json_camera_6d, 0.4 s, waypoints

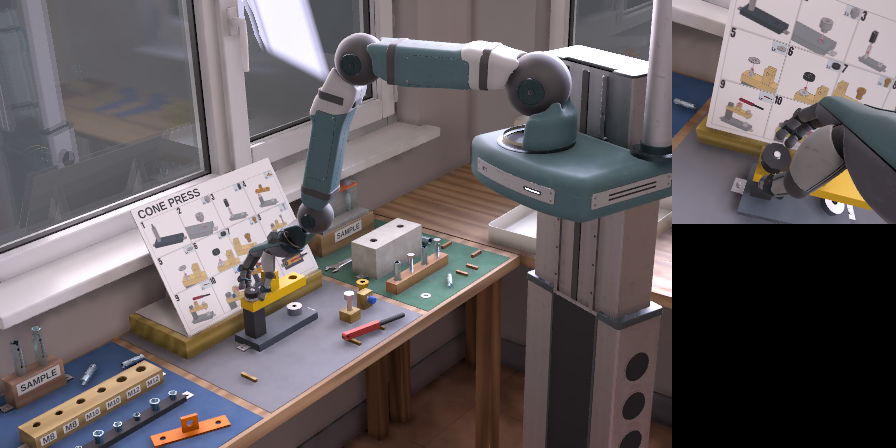R -181 143 2086, -29 95 14, -59 -29 76, 49, tips 14 15 125, 24 80 125, 6 79 125. Base. Camera 1070, -5 -92 -39
{"arm": {"position": [-0.181, 0.143, 2.086], "rotation": [-0.755, -0.140, -0.641, -0.588, -0.289, 0.756], "gripper": 0.049, "thumb": [0.014, 0.015, 0.125], "index": [0.024, 0.080, 0.125], "middle": [0.006, 0.079, 0.125]}, "base": [0.000, 0.000, 0.000]}

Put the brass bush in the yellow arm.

{"arm": {"position": [-0.181, 0.138, 2.084], "rotation": [-0.753, -0.141, -0.642, -0.590, -0.288, 0.755], "gripper": 0.049, "thumb": [0.015, 0.015, 0.125], "index": [0.024, 0.079, 0.125], "middle": [0.006, 0.078, 0.125]}, "base": [0.000, 0.000, 0.000]}
